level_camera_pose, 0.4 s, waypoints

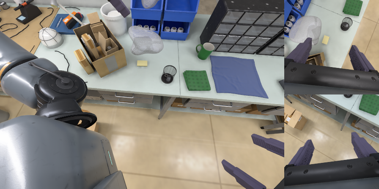R 241 298 -18, -27 83 49, 84 -5 54, 94. L -68 238 482, 52 84 16, 15 10 -98, 94. Base. Camera 673, 0 91 41, 100 0 0
R560575245473583549584495554094 L483559370552584516515510402094 B500500500

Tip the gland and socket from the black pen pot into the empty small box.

R560575246473583549584495554094 L483559371552584516515510402094 B541427561
